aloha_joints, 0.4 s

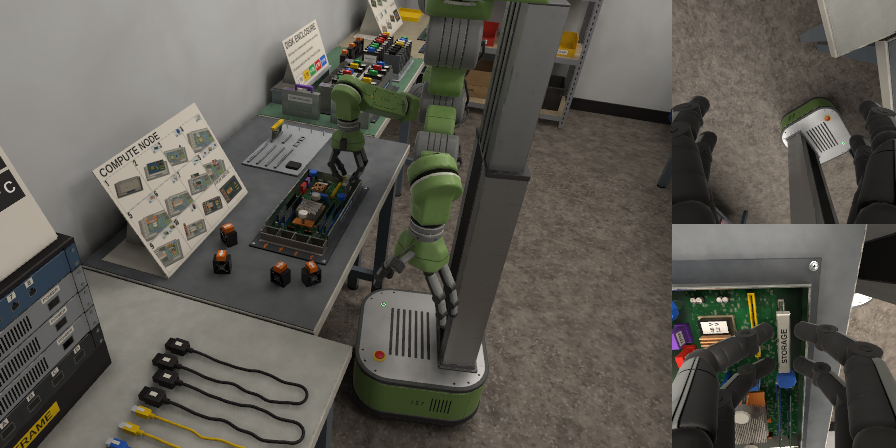R joints -42 -26 46 93 118 153 -11, 300 12 81, -5 1 -100, -98 20 5, 18, tips 18 -17 146, 18 17 146, -18 16 146, -18 -16 146. L joints 85 -15 76 55 68 -157 127, 114 607 179, 0 0 -100, 81 -58 0, 126, tips 18 74 147, 18 -74 147, -18 -74 147, -18 74 147. Torso joints 757. Base. Camera 197 1362 863, 8 -81 -58, -99 -13 4
[1.491, -0.266, 1.326, 0.965, 1.187, -2.739, 2.215, 1.00, 0.018, 0.074, 0.147, 0.018, -0.074, 0.147, -0.018, -0.074, 0.147, -0.018, 0.074, 0.147, -0.728, -0.462, 0.804, 1.630, 2.058, 2.674, -0.184, 0.14, 0.018, -0.017, 0.146, 0.018, 0.017, 0.146, -0.018, 0.016, 0.146, -0.018, -0.016, 0.146, 0.757, 0.000, 0.000, 0.000]

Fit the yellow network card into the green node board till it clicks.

[1.490, -0.265, 1.325, 0.965, 1.187, -2.739, 2.215, 1.00, 0.018, 0.074, 0.147, 0.018, -0.074, 0.147, -0.018, -0.074, 0.147, -0.018, 0.074, 0.147, -0.730, -0.499, 0.900, 1.596, 1.995, 2.747, -0.244, 0.14, 0.018, -0.017, 0.146, 0.018, 0.017, 0.146, -0.018, 0.017, 0.147, -0.018, -0.017, 0.146, 0.757, 0.000, 0.000, 0.000]
